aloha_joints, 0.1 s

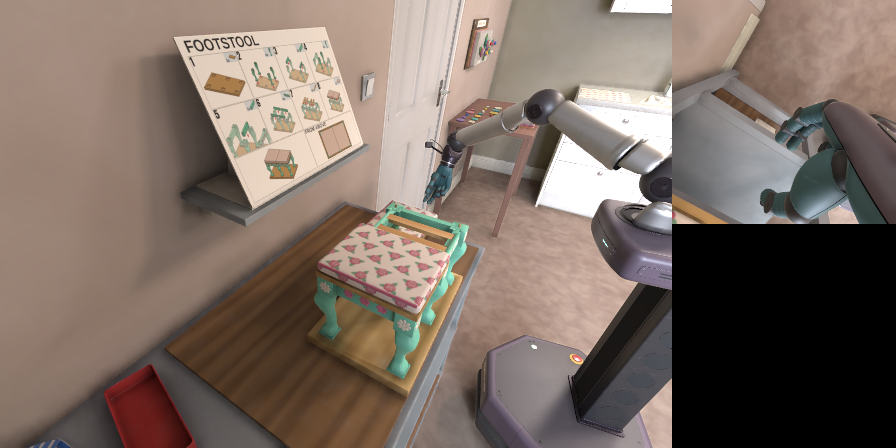R joints 35 74 -8 50 35 65 50, 622 -280 29, 28 82 -50, -6 -50 -86, 50, tips 15 14 124, 24 79 125, 7 80 125, -10 40 66, -22 39 60. Torso joints 689. Base. Camera 537 942 659, 30 -78 -55, -93 -37 1
[0.607, 1.290, -0.139, 0.868, 0.605, 1.136, 0.874, 0.53, 0.015, 0.014, 0.124, 0.024, 0.079, 0.125, 0.007, 0.080, 0.125, -0.010, 0.040, 0.066, -0.022, 0.039, 0.060, 0.689, 0.000, 0.000, 0.000]

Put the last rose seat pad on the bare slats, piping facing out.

[0.618, 1.352, -0.053, 0.813, 0.657, 1.260, 0.877, 0.53, 0.015, 0.014, 0.124, 0.024, 0.080, 0.125, 0.007, 0.080, 0.125, -0.010, 0.040, 0.066, -0.021, 0.039, 0.060, 0.689, 0.000, 0.000, 0.000]
